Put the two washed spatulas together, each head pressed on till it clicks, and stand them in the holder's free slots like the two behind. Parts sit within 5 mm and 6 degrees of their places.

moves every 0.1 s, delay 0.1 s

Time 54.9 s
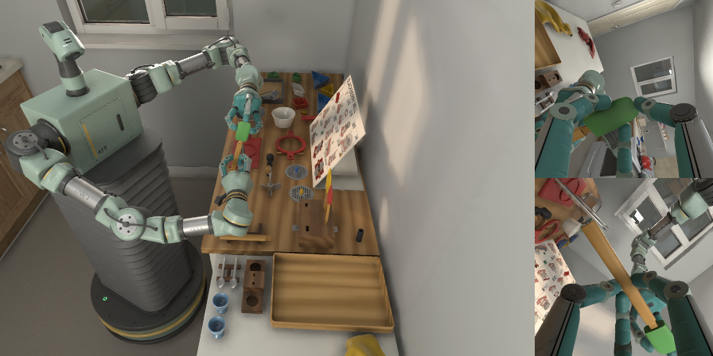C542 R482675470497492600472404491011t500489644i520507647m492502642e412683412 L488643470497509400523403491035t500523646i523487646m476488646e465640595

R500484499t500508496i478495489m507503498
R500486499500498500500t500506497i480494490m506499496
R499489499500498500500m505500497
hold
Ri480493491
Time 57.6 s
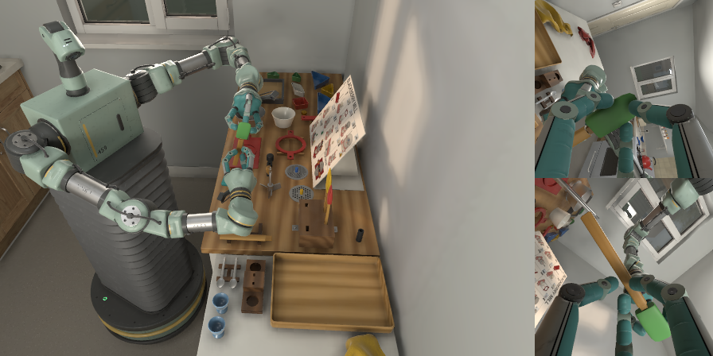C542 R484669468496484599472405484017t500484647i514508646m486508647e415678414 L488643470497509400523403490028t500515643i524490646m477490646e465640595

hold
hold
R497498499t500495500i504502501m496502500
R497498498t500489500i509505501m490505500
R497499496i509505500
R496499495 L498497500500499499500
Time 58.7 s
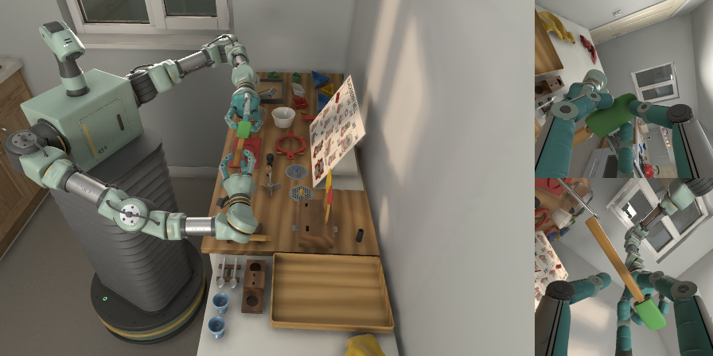C542 R483669463496484599472405484038t500473647i523514647m476513647e415676413 L488642470505508400522403493028t500515643i524490646m477490646e464637596

R486497487 L504488493496478493500
R485497487 L508488492496477493500
R484497488 L512490492496476493500e507474475
R484497488 L516493492497475493500e512483471
R484497489 L519497491498475493500
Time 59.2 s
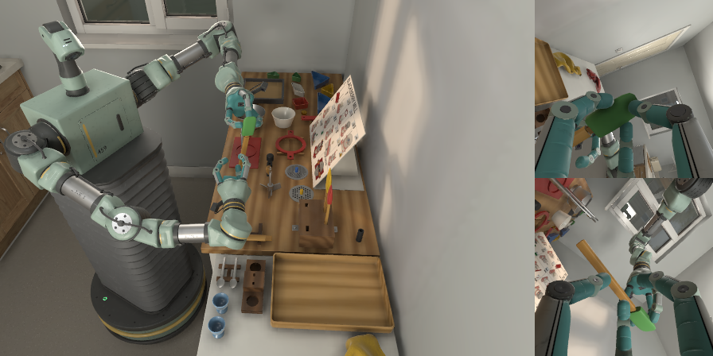C542 R479669457496484599472405484039t500473647i523514647m476513647e411679407 L492637468533501406513401504028t500515643i524490646m477491646e463624592

R485496489 L523501491498475493500
R485496489 L526504490498475493500
R485496488 L530508491498475493500
R484495488 L533511491498475493500
R485496488 L536515492499475493500
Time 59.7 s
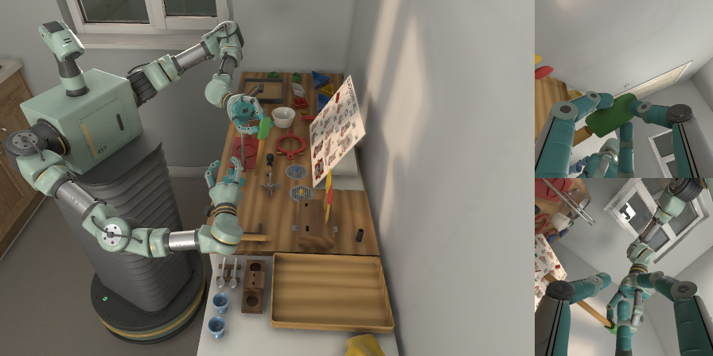C542 R474668453496484599472405484039t500473647i523514647m476513647e406682401 L502638465562494422502400510028t500515643i524490646m477491646e469621578

R486496488 L537518493499475494500e520516447
R487497487 L539522495499475494500e519522448
R488496486 L539524496499474494500e517525447
R490497485 L539526497499474495500e515531448
R493497485 L538527497500475495500
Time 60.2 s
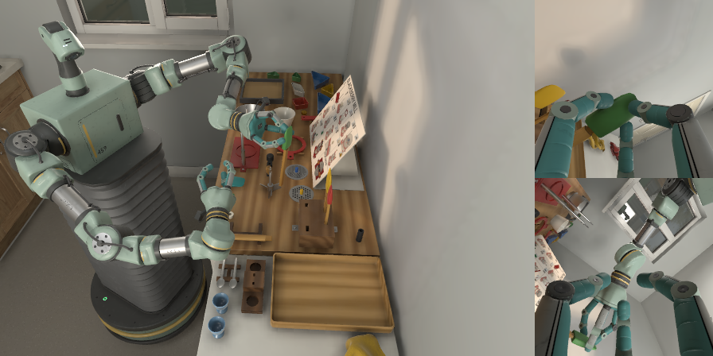C542 R470667448496484599472405484039t500473647i523514647m476513647e402684396 L519646463584487448490401510028t500515643i524490646m477491646e477627558

R497498485 L537528497500475496500
R500498486 L534527498500475496500
R503499488 L529525499500477496500
R505499491 L524521500500479497500
R504499494 L517516500500484498500
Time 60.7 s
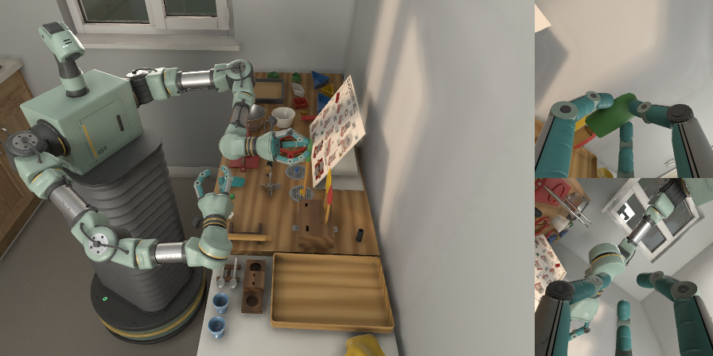C542 R469667442496484599472405484039t500473647i523514647m476513647e401681394 L534657462596481479482402505028t500515643i524490646m477491646e480641540

R503499497 L511510500500489499500
L505505500500494499500
hold
hold
hold
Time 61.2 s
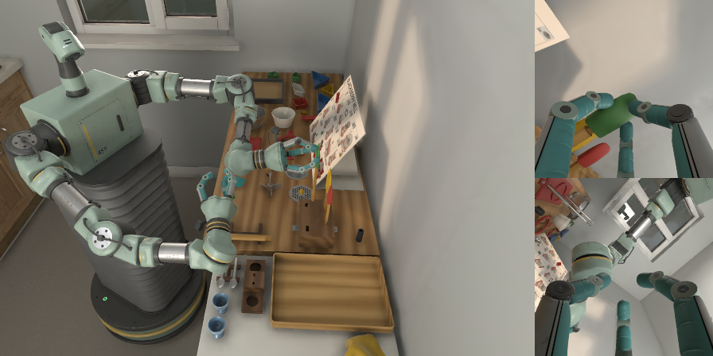C542 R471667439496484599472405484039t500473647i523514647m476513647e404678396 L540662462598479494479402502028t500515643i524490646m477491646e480649532

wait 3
R497499502 L499499502
R496499503
hold
hold
R497498501
hold
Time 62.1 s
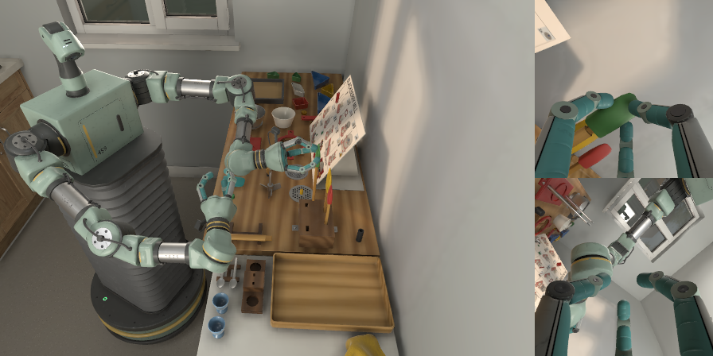C542 R471668440496484599472405484039t500473647i523514647m476513647e404679396 L540662463598479494479402502028t500515643i524490646m477491646e480649532

hold
L498501500
L498504500
L498509499
L499512499
L499515499
L499515500e499509492
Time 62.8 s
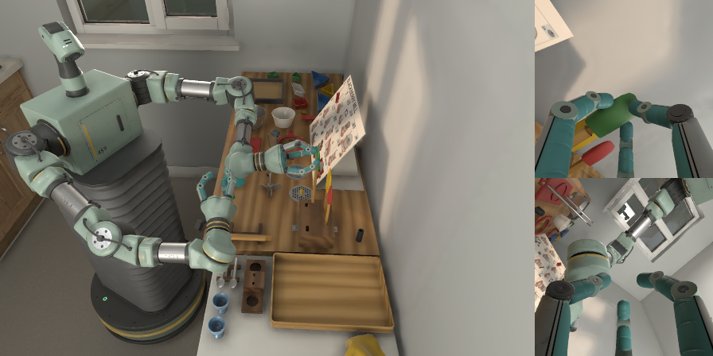C542 R471667440496484599472405484039t500473647i523514647m476513647e404679396 L540665462598479494479402502028t500515643i524490646m477491646e480651531

L498514500e499508493
L498510501e499505493
L498506500
hold
L499504500
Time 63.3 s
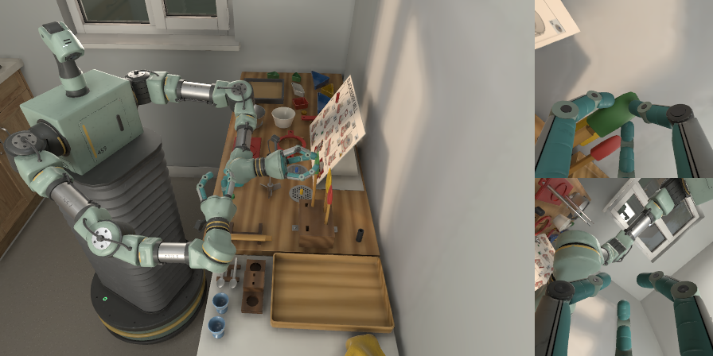C542 R471667440496484599472405484039t500473647i523514647m476513647e404679396 L540670462597478494478402502027t500515643i524492645m477493645e480653530

hold
hold
hold
L498505501t500494497i481504492m518504492
L498508501t500486493i472509485m527509485
L498513501500500500500t500486492i471510484m528509484
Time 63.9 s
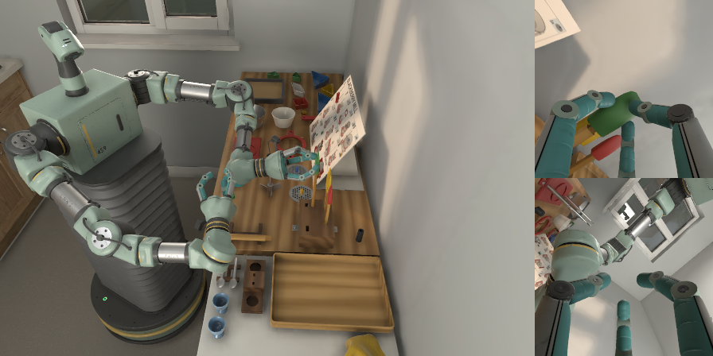C542 R471667440496484599472405484039t500473647i523514647m476513647e404678396 L540670462597478494478402502027t500515643i524493645m477494645e480654530

L499517501t500489494m528508485
L499519500500500500500t500492496
L499519500t500494498
hold
L499506501t500499500i474500487
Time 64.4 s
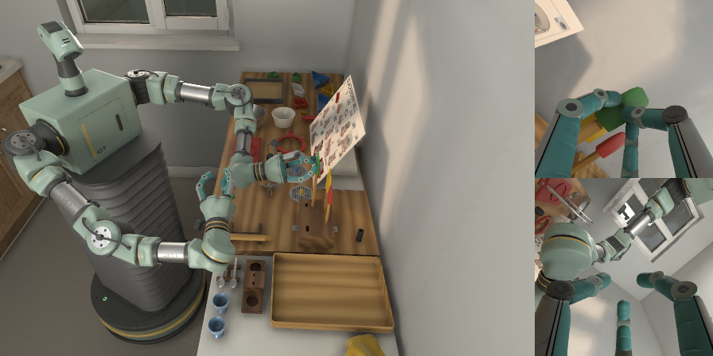C542 R471667440496484599472405484039t500473647i523514647m476513647e404678396 L540674462597476495476403503015t500503637i522502643m479502643e480657529

L499499501
L498494501i474500488
L498494501
L498494501
hold
